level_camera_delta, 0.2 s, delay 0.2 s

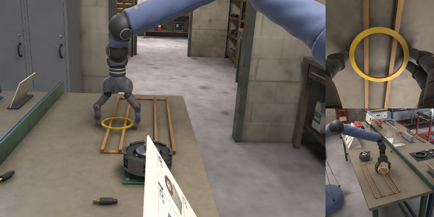R -151 463 1225, 0 100 1, 100 0 3, 118, tips 0 -73 177, 15 67 178, -15 66 178. Base. Camera 489, 1 32 95, 100 -4 0

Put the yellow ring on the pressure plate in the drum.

R500500500500500500482t500509501i500495501m500495501 B500500500
